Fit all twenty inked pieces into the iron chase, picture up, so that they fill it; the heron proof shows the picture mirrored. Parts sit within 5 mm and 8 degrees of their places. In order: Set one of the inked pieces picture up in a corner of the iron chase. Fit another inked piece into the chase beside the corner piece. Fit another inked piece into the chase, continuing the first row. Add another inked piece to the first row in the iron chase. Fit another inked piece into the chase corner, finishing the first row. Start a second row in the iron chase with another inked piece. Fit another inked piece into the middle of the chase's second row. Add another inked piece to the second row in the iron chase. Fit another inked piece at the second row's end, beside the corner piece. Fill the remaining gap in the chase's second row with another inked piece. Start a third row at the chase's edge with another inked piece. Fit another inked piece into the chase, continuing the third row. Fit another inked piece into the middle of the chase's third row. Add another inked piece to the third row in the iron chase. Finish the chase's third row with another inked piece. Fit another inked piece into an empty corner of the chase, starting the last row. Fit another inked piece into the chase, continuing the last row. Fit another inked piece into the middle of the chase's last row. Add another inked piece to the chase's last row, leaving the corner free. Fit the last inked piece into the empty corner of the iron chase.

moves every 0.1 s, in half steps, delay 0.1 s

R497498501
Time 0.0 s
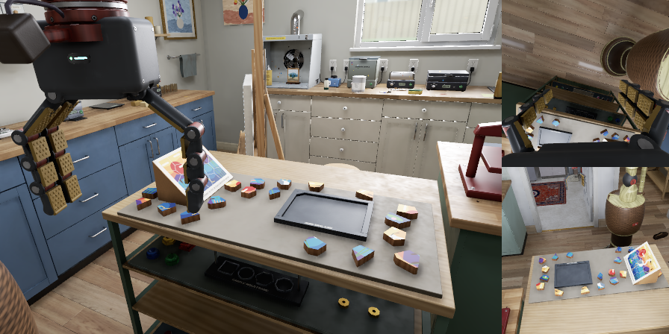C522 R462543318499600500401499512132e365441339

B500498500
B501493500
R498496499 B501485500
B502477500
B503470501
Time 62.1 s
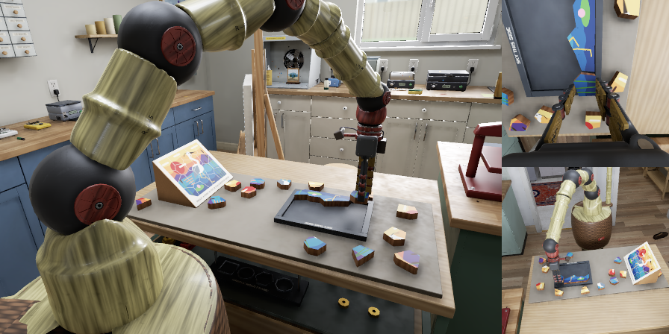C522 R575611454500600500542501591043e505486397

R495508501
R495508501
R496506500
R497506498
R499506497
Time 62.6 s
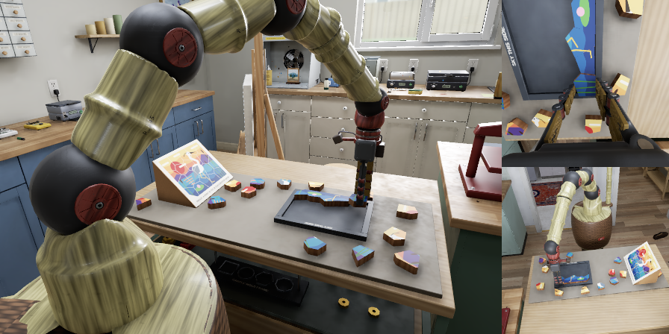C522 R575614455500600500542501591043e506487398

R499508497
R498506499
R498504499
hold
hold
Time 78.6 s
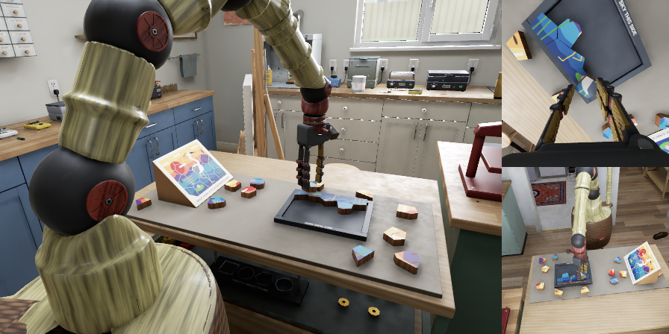C522 R543607466500600500417500445048e488475401

R546500420498488499500
R534500444498492499500
R522502462498496499500
R508504482
R500504491
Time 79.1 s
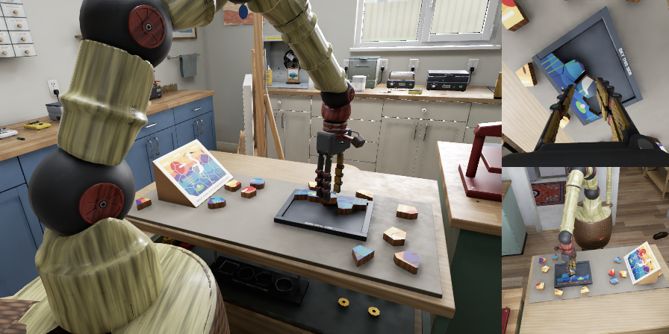C522 R552608453499600499421499439048e491474395

hold
hold
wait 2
R498500499
R498506499
R498510499
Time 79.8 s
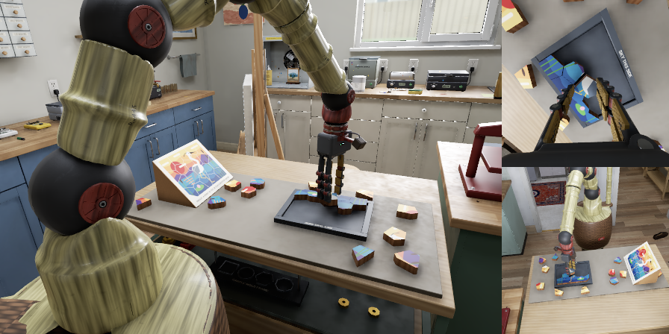C522 R552609453500600499420499439048e492475395

R498510499
R500506500
R503506499
R504504500
R504504500
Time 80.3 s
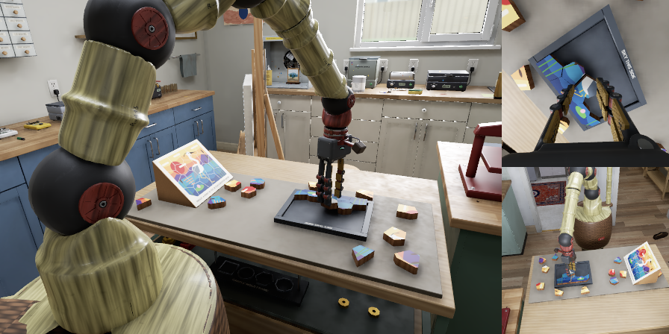C522 R552612453499600499420499439048e493477396

R502502501
R498504499
R497504498
R497504498
R498502499
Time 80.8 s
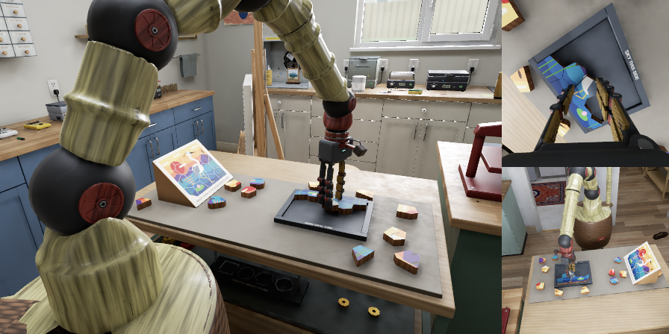C522 R553614453500600499420499439048e494477397

hold
hold
hold
R498496499500498500515
hold
hold
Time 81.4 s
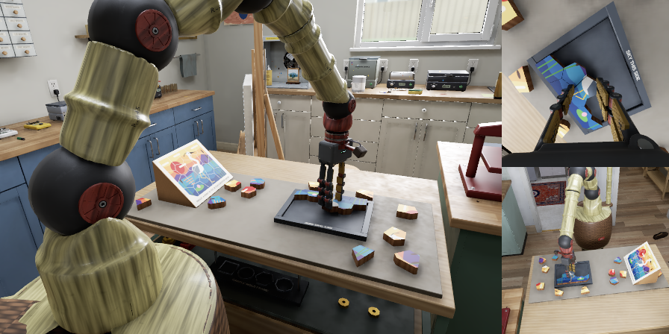C522 R553615453500600499421499439048e494478397

hold
hold
hold
hold
hold
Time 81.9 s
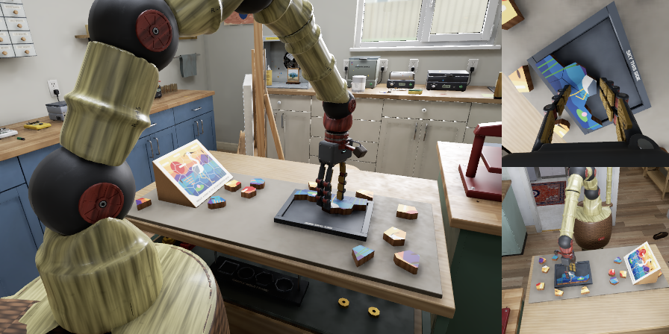C522 R553615453500600499421499439064e494478397

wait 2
R497490498500502500496
R494482499
R486478508501506498500
R472480521501510498500
R449488540500520500500
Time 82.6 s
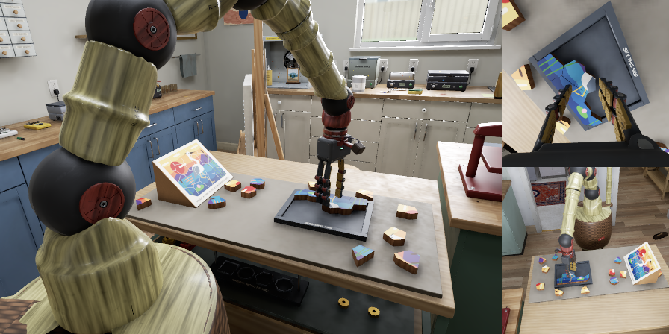C522 R551612455500600500418500442060e492476397

R428492558500530500500
R409496575500538500500
R397496584502542501500
R390496587502546501500
R390496587502546501500
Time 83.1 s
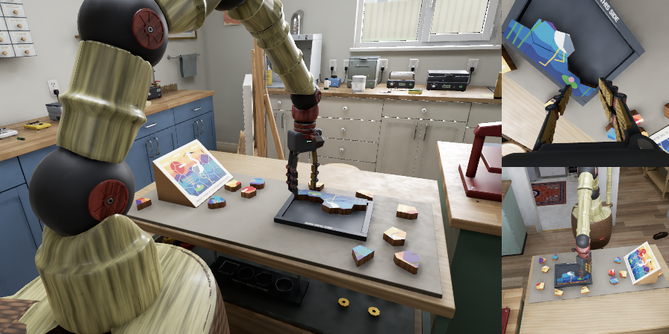C522 R531611472500600499406500467060e484476404

R391496590502546501500
R393496586502546501500
R402498580502542501500
R415498569502536501500
R439502550501526503500
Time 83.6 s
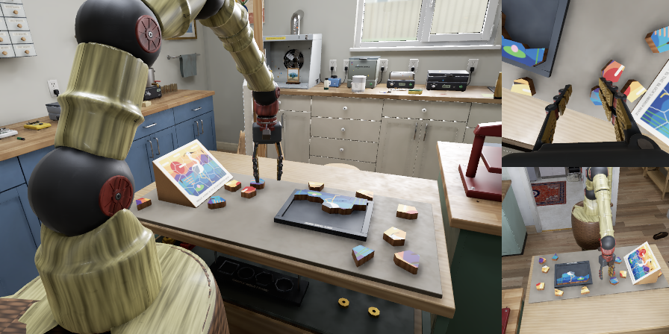C522 R504611495501600499400501508060e469479417

R460504530501516503500
R481506512502508501500
R494502503
hold
R499498497
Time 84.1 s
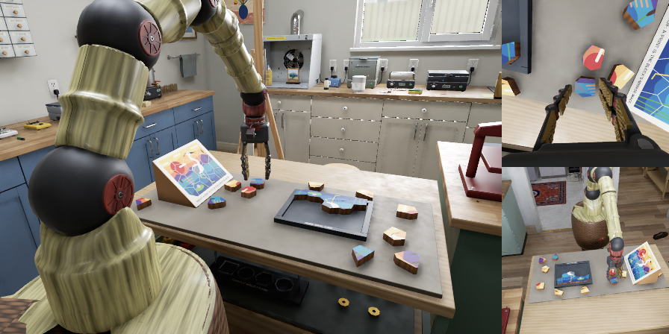C522 R498613500500600500401500516060e467481419

hold
hold
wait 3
R501496498
hold
hold
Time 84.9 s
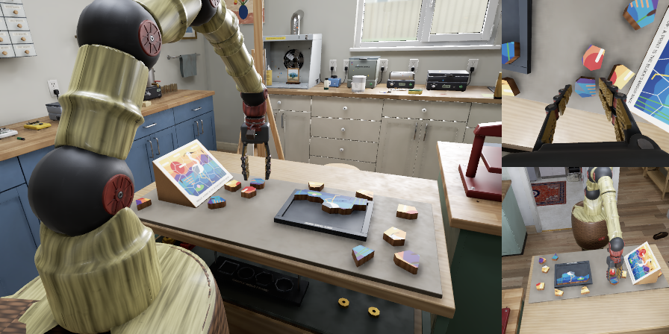C522 R498613500500600500401500516060e467481419

R499496497
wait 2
R499506497
R499514497
R499520497
R500516500
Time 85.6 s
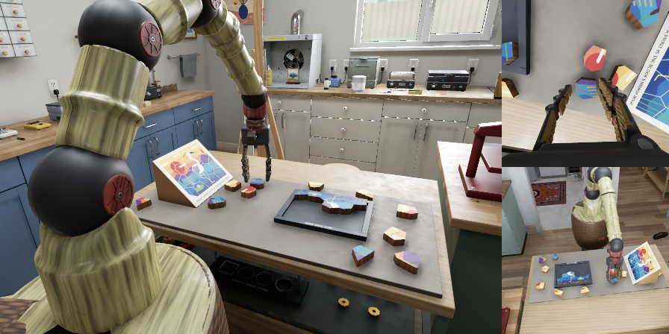C522 R499616499500600500401500516060e467483420

R498510499
R499504497
hold
hold
R498496499500500500480
hold
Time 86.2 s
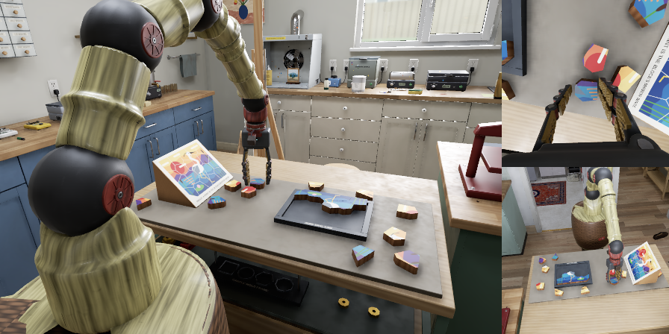C522 R499618499500600500401500516060e468484421

hold
hold
hold
hold
hold
hold
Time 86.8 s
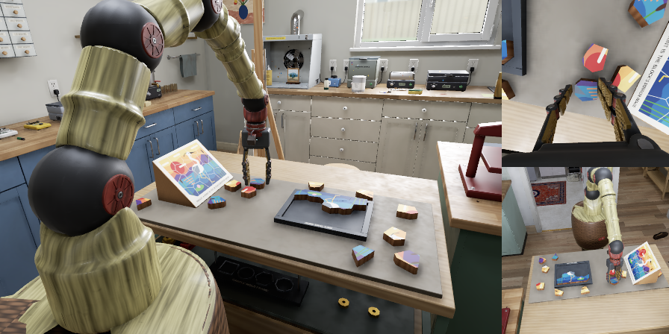C522 R499618500500600500401500516052e468484421

hold
hold
hold
hold
hold
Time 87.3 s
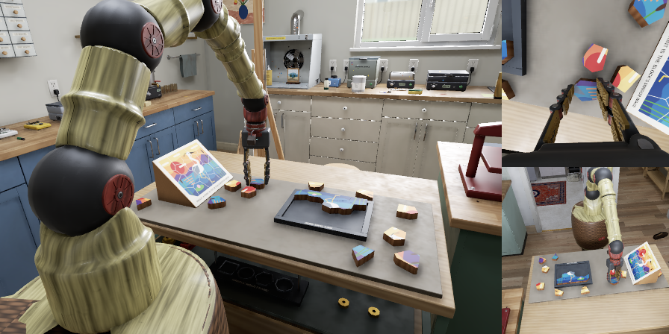C522 R499618500500600500401500516049e468484421

hold
R501486494
R507472488500502500500
R522456473500504500500
R538450457500508500500
R560454435500512500500
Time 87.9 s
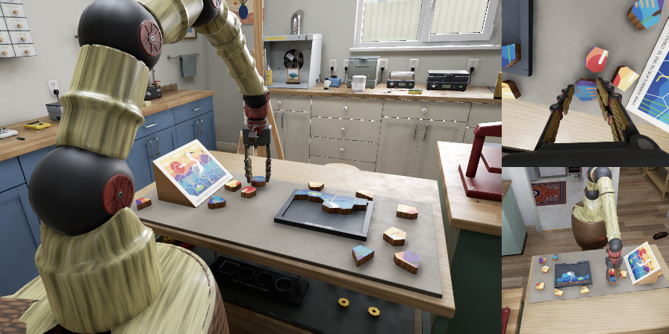C522 R501612496500600500402500518049e469479416

R575464421500514500500
R587480409499516502500
R590490406498518499500
R591498405498518499500
R588498407498516499500
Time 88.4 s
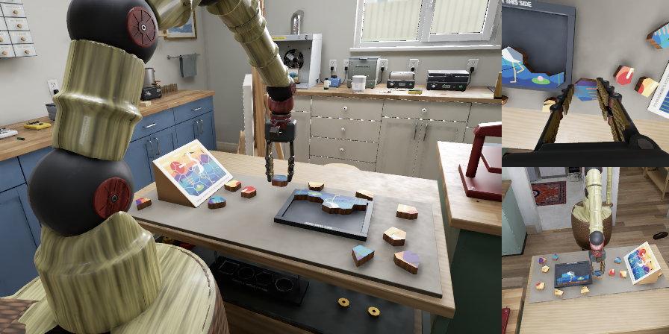C522 R522607476499600500405499531049e478472404

R579498414498516499500
R567500428498514499500
R549500447499510497500
R531502465498506499500
R513504482
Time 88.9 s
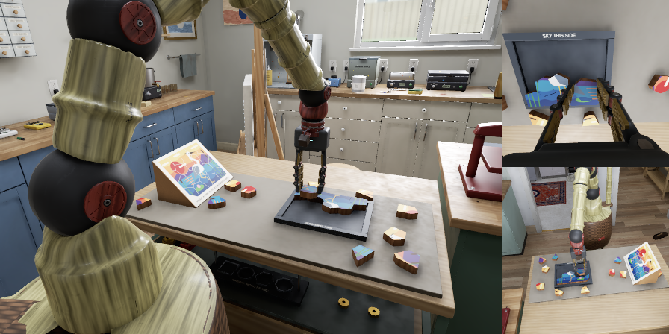C522 R538607459499600500409499541049e485471397

hold
R498500499
R498496499501500498500
hold
hold
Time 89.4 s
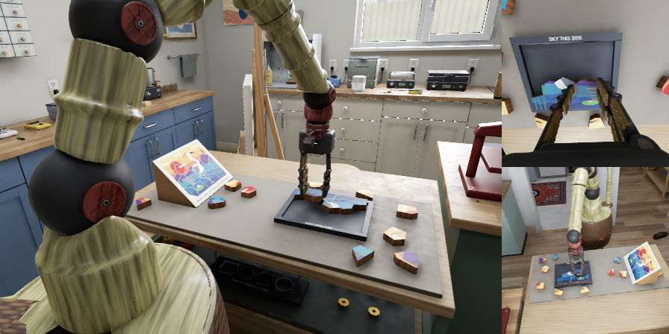C522 R540609457500600500409500542049e486472396

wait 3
R497496498
hold
hold
R497500498
R498504499
R498508499
